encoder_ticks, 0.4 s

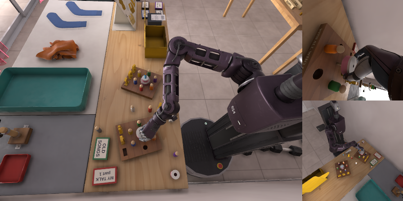R joints 97 31 -114 114 31 -48 32, 540 -12 79, 57 -23 -79, 38 92 1, 34, tips 13 8 105, 12 72 105, 5 38 53, -9 35 47, -18 35 43. Torso joints 549. Camera 554 181 775, -10 -46 -88, -99 14 4
3151,2404,752,3340,2403,1497,2417,34,13,8,105,12,72,105,5,38,53,-9,35,47,-18,35,43,549

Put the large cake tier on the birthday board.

3135,2403,751,3332,2392,1501,2419,19,13,22,104,13,57,104,5,38,53,-9,35,47,-18,35,43,549
